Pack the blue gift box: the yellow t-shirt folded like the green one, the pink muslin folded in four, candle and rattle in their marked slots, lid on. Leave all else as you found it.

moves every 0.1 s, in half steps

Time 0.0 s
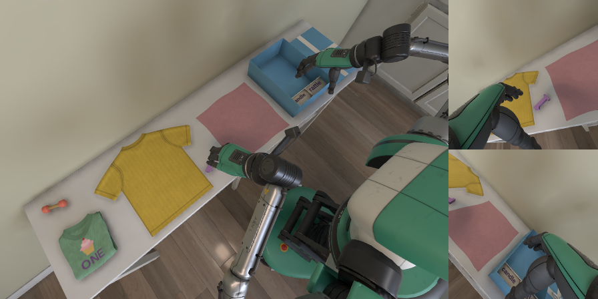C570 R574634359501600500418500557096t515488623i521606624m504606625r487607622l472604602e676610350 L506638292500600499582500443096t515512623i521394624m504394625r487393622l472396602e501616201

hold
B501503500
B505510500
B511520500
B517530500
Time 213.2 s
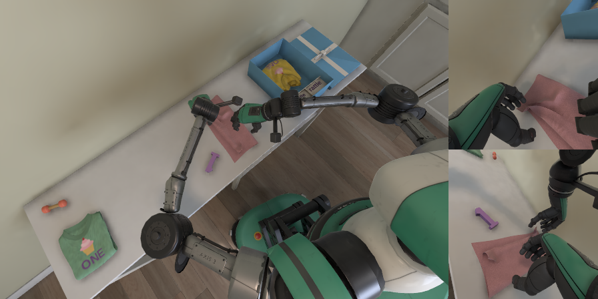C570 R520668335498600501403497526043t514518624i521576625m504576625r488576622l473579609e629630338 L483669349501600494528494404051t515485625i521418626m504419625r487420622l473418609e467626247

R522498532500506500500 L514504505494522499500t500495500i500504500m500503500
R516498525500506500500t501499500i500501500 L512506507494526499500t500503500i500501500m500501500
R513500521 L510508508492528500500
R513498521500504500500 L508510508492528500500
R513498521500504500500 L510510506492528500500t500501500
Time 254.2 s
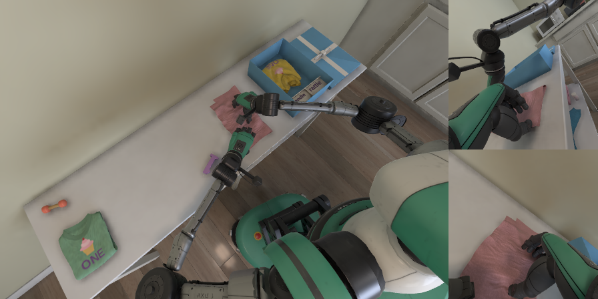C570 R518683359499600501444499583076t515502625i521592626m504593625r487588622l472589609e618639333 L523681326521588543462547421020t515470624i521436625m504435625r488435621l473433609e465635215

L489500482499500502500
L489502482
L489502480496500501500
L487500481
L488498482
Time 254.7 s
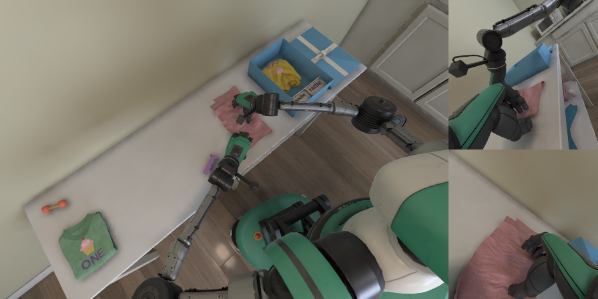C570 R518683359499600501444499583076t515502625i521592626m504593625r487588622l472589609e618639333 L520681321520589541461546420020t515470624i521436625m504435625r488435621l473433609e464630211

L488498484499498502500
L486496485497498503500
L487492487496498501500
L485492487496498501500
L487492487494496501500
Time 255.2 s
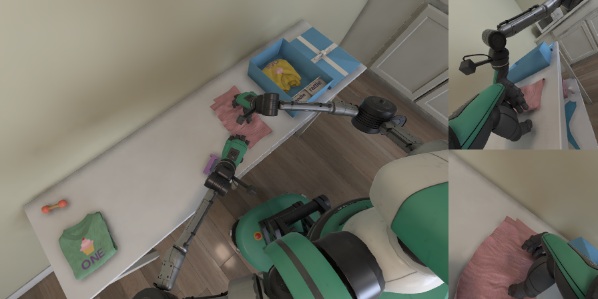C570 R518683359499600501444499583076t515502625i521592626m504593625r487588622l472589609e618639333 L516680318518590539462543418020t515470624i521436625m504435625r488435621l473433609e463625207

L485490489495494503500
L486486491495494503500
L486484493493492504500
L486484493492492502500
L488486493494492501500
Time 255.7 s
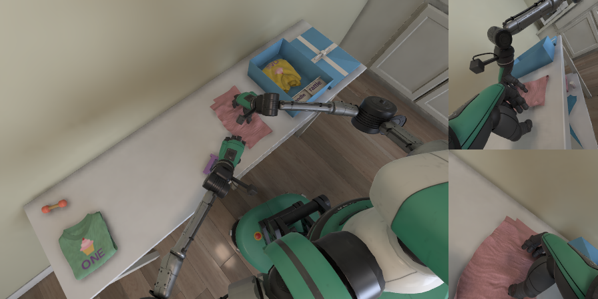C570 R518683359499600501444499583076t515502625i521592626m504593625r487588622l472589609e618639333 L512676315513593535467537413020t515470624i521436625m504435625r488435621l473433609e463622204

L486486493494492501500
L490488494495494503500
L493490496
L496496499498498500500
hold
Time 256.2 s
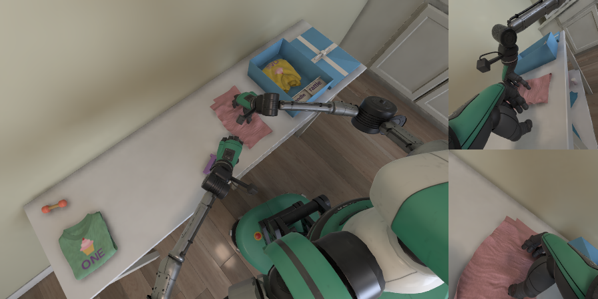C570 R518683359499600501444499583076t515502625i521592626m504593625r487588622l472589609e618639333 L510674314511594532470534411020t515470624i521436625m504435625r488435621l473433609e463619202

L500500500
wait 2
R500498500t500499500l500501500 Li500499500
R500490502i500502500r500504500l500504499 Lt500501500r500499500l500499500
R499480502t501504500i500499500m500499500r500501500l501500500
R495472505t501510500i500496500m500497500r500499500 Lt500502500i500499500m500499500r500498500
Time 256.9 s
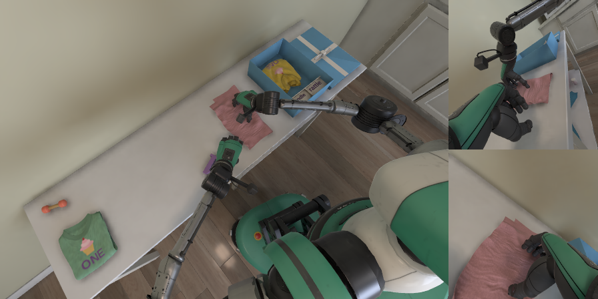C570 R518680360499600501444499583074t515503625i521592626m504592625r487590622l473591609e618638333 L510674314511594532470534411021t515471624i521435625m504435625r488434621l473432609e463619202

R483476506t501513500i500494500r500498500l500498501 L502500501500504500500r500499500
R473484507t500500499i500499500m500497500r500500499l500501500 L503500505500508500500i500499500m500499500r500499500l500499500
R465492507t500495500i500499500r500501500 L504500507500510500500i500499500
R463492509t499496500i500499500m500498500r500499500l500499500 L506498507500510500500t500501500i500499500m500499500r500499500l500499500
R465492509t500503500i500501500m500499500 L506498507500510500500i500499500
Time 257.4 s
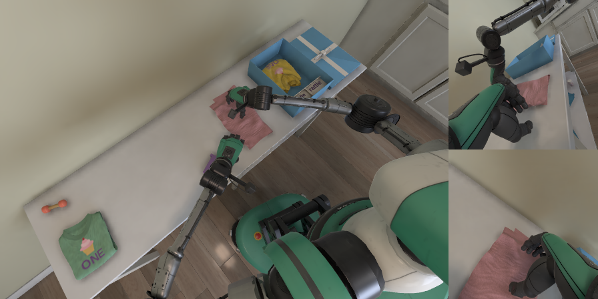C570 R510677362499600501444499583067t515506625i521588626m504589625r487588622l473590609e611636332 L511674315513594531464534413024t515473624i521434625m504434625r488433621l473431609e463620204

R465492509t500511500i500499500m500499500r500496500l500497500 L506500507500510500500t500502500i500499500m500498500r500499500l500499500
R465492509t500502500i500497500m500496500 L506500507500510500500i500499500r500499500
R465492509t500501500m500495500r500496500l500496500 L506500507500510500500i500498500r500498500l500498500
R464496505502500500500i500497500m500495500 L509504510500512502500
R465504498503500497500t500502500i500497500m500495500r500496500l500496500 L513506513500516500500t500501500i500498500m500499500l500498500
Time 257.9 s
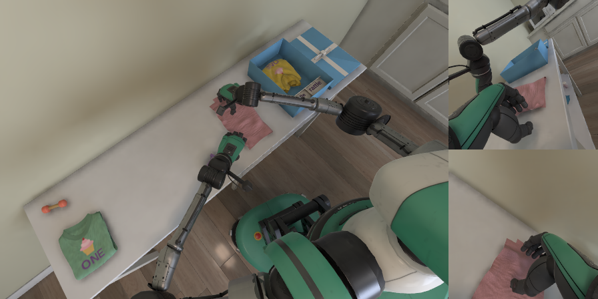C570 R501676363500600501444499583057t515512625i521585626m504583626r488583622l473585609e601633329 L513675317516594530455534417028t515474624i521431625m504432625r488431622l473429609e462622207

R464508494505500497500i500497500 L516508517500518500500r500499500
R464508494505500497500t500504500i500496500m500495500r500495500l500496500e461478483 L519508518500520500500t500502500i500499500m500498500r500499500l499498500
R464508496i500496500r500497500e459470485 L521508518500520500500r500499500
R466508496503500497500t500503500i500496500m500497500r500497500l500497500e461470483 L519510518500520500500i500499500r500499500l500499500e500518535
R476514495504500499500t500501500i500499500e471484484 L516518517500522500500
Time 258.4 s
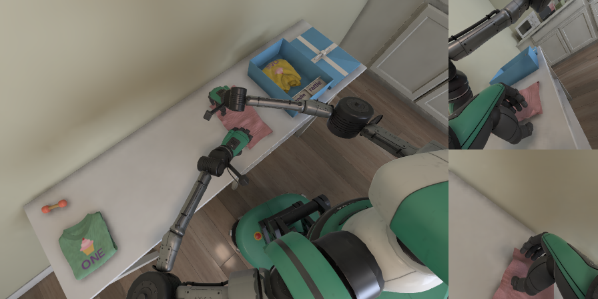C570 R493679362503600505444498583047t515516625i521579626m504577626r488578622l473580609e591628324 L518677322521594526442534426031t515476624i521430625m504430625r488429622l473427609e462628215

R489518498t500506499i500497499m500497499e487494491 L514524515499522502500l500501500
R499516502t500501500m500499500e498496499 L513522511494518508500t501496500i500502500m500502500
R500510500t500506499i500495499m500498499e498494500 L512518507488510511500t500499500i500501500m500501500r500501500
Rt500498500i500499500m500501500 L507510504487504513500t500497500i500502500m500501500
L505506503488502511500t500501500i500500501
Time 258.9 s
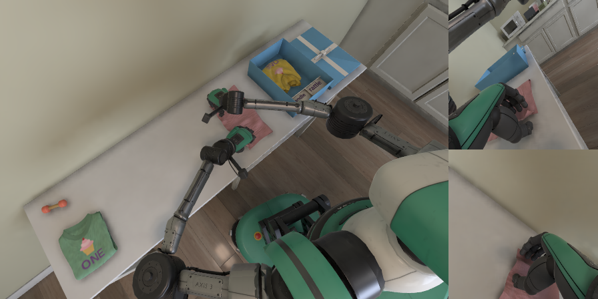C570 R492681362503600506444497583041t515519624i521575625m504576625r488577622l473579609e589626323 L520682324516597517432523431028t515474624i521431625m504431625r488430622l472428609e463631224

L502502501i500500501
L502500500499500502500i500499500
Ri500501500 Lt500502501i500500499
hold
L500500500
Lt500499500i500501500m500501500r500501500l500501500
Lt500501500
Lt500499500i500499500r500503500l500503500
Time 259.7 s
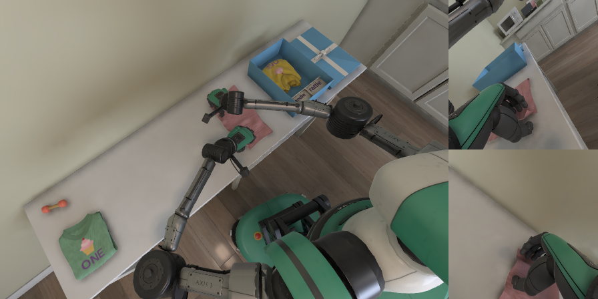C570 R492682362503600505444497583044t515517624i521577625m504576625r488577622l473579609e589626323 L520682324515598515431521431028t515474624i521432625m504432625r488431622l472428609e463631225

Lt500495499i500501500m500501500
L500502500501500498500t501491498i500504499m500502499r500503500l500504500
R500500500 Lt501488497i500506499m500503499r500502500
L500500500t500493498i500504499r500503500l500504500
R502500500 Lt499505502i500498501m500501501r500502500l500502500
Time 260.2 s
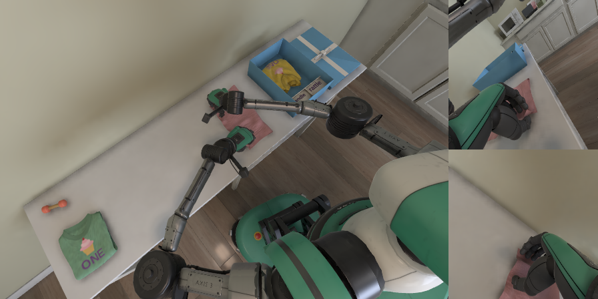C570 R492682362503600505444497583044t515517624i521577625m504576625r488577622l473579609e589626323 L520683324516597516431522431013t516463622i521436624m504435624r488435622l472433609e463632225

R502502500 L502500500501498498500t499504503i500501501m500503501r500504500l500503500
L502500500505498495500m500504501
L500500498506500492500t500497500i500504500m500505500r500504500l500504500
L500502498508500492500t500498500i500504500m500504500
R500500500 L500502498510500491500t500497500i500504500m500504500r500503500l500504500
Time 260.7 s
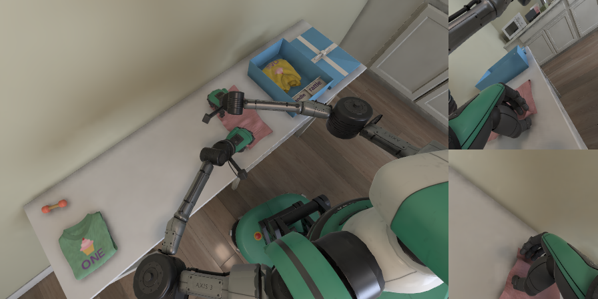C570 R492682362503600505444497583044t515517624i521577625m504576625r488577622l473579609e589626323 L520683324520596520433528431011t515466624i521438625m504440625r488440622l472438609e463632223

L500502498510500489500i500504500l500502500
L500502498510500489500t500496500i500504500m500506500r500505500l500505500
R500500500 L498502499508500492500t500496500i500504500m500506500r500505500l500505500
Lt500496500i500505500m500506500r500505500l500505500
Lt500496500i500505500m500506499r500505500l500505500
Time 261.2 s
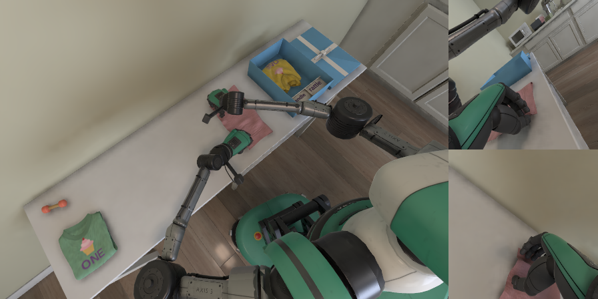C570 R492682362503600505444497583044t515517624i521577625m504576625r488577622l473579609e589627323 L520683324526593526435537434000t515461624i521444625m504447626r488446622l472444609e464633219

L500500500502500500500t500496500i500505500m500506499r500505500l500505500
Lt500495500i500506499r500505500l500505500
Lt500494500i500507499
Lt500494498i499505498
Lt501489496i499508497m501505498
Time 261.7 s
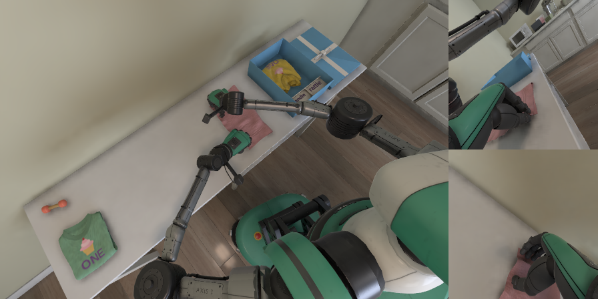C570 R492682362503600505444497583044t515517624i521577625m504576625r488577622l473579609e589626323 L520683324527592527435538434000t515459626i522448626m503451626r487453622l472451609e464633219

Lt501482494i498512496m501506498
Lm501505498
Li499510496
hold
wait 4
R500502500
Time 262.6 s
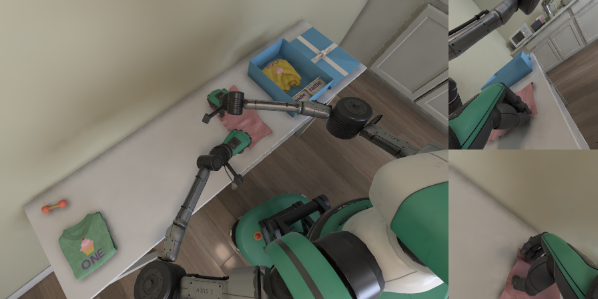C570 R492682362503600505444497583044t515517624i521577625m504576625r488577622l473579609e589626323 L520683324527592527435538434000t515458626i522448626m504452626r488453622l472451609e464633219

R500506500
R500508500
R500508500
R502510501
hold
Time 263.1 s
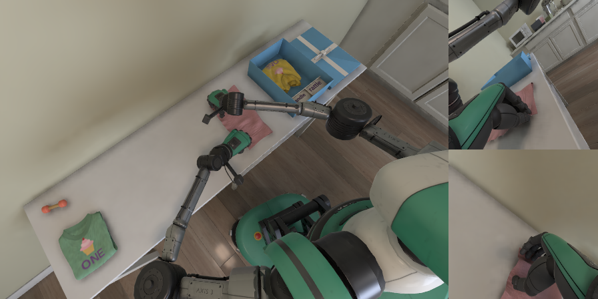C570 R492683362502600505444497583044t515517624i521577625m504576625r488577622l473579609e589627323 L520683324527592527435538434000t514458626i522448626m504452626r488453622l472451609e464633219

L500500502
R500510502
Rt500501500r500495500l500496500
R502510500t500506500i500498500m500499500r500494500l500495500
Rt501511499i500495500m500497500
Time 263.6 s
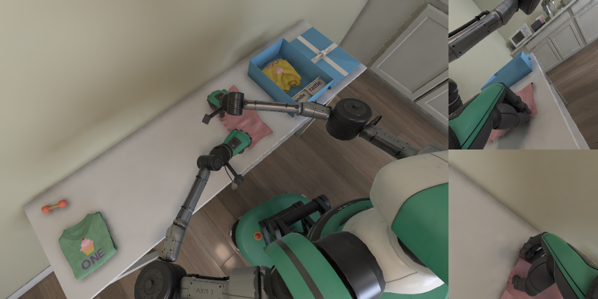C570 R492683362503600505444497583043t514518624i521576625m504576625r488573622l473576609e588627323 L520683324527592527435538434000t514458626i522448626m504452626r488453622l472451609e464633219

R502508501t502514498i500493499m500496499l500498500
Rt502513498i500493499m500496499r500498500l500497500
R502508501t501509498i500494499m500496499r500497500l500496500
R502508500t501506499m500496500r500496500l500496500
Ri500497500m500496500r500496500l500497500
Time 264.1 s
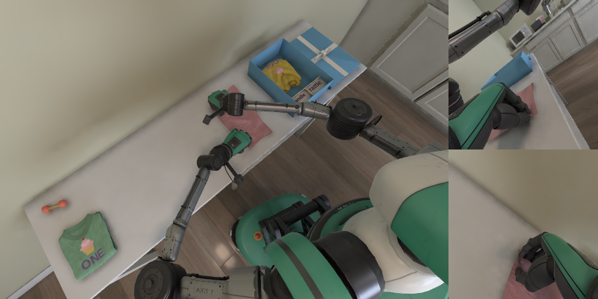C570 R492684362502600505444497583021t516533622i521567624m504569624r488568622l473570609e589627323 L520683324527592527435538434000t514458626i522448626m504452626r488453622l472451609e464633219

R502508500t500505500i500497500l500497500
R502508500i500496500m500498500r500498500l500497500
R503510497t501506499i500496500m500497500r500497500l500497500
Ri500497500m500497500r500497500l500497500
Rt501506499i500497500m500497500r500497500l500497500
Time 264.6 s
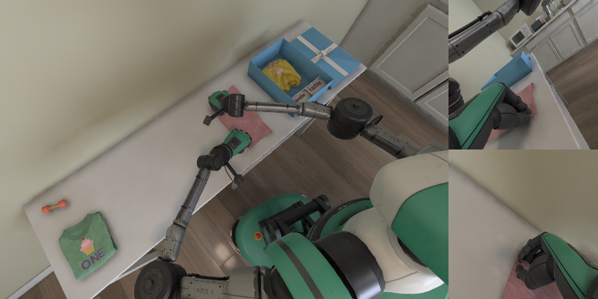C570 R492684361502600506444496583011t516538621i521563624m504565624r488564622l473566609e590628324 L520683324527592527435538434000t514458626i522448626m504452626r488453622l472451609e464633219

R504510499m500498500r500498500
Rt500503500i500497500m500498500r500497500l500498500
R505510497t500503499i500496499m500497500l500498500
Rt500503499i500495499r500498500l500498500
R503510497t500503499m500498500r500498500l500498500
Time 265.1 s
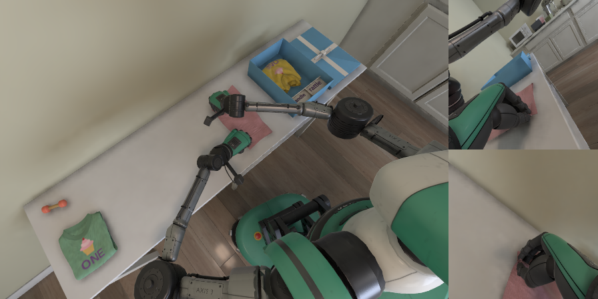C570 R493684361502600506444496583005t516541621i521561624m504562624r488560622l473562609e590628324 L520683324527592527435538434000t514458626i522448626m504452626r488453622l472451609e464633219

R503510497500500498500m500498500l500498500
R503510495t500503500i500497500
Rr500499500l500499500
R503510497i500496500m500499500r500498500l500499500
R503512497t501503499i500495499m500498499l500498500
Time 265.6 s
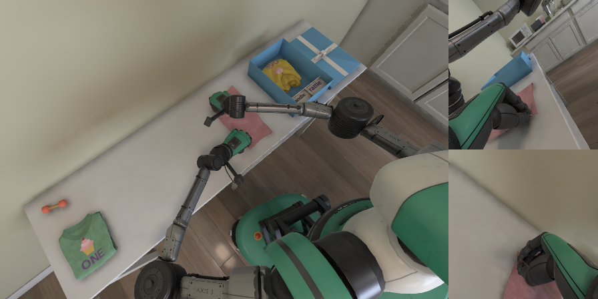C570 R493683361502600507444496583002t516543621i521559624m504560624r488558622l472560609e591628324 L520683324527592527435538434000t514458626i522448626m504452626r488453622l472451609e464633219

R505512495t501504499m500497500r500498500l500498500
Rr500498500l500498500
hold
R503510497t501504499i499495499m500498499l500499500
Rr500499500
Rm500497499l500499500
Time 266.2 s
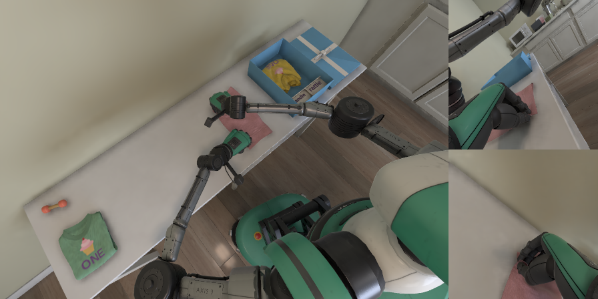C570 R493683360502600506444496583000t515544621i521558624m504558624r488555622l472557609e591628325 L520683324527592527435538434000t514458626i522448626m504452626r488453622l472451609e464633219

Rt501505499i500494499r500499500
Rl500499500
Rt501505498r500499500l500499500
Rt501506498i500493498m500496499r500498500l500498500
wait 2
R504504499 L502494501
